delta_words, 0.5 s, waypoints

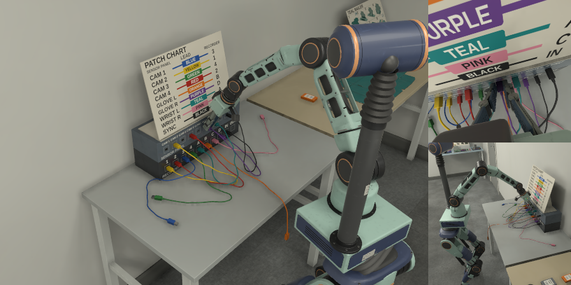R -14 999 1586, -38 86 34, 67 0 74, 18. Base. Camera 1149, 0 57 82, 100 0 0

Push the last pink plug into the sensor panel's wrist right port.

R right 8 up 9 near 4 tipleft 1 open 10 B500500500
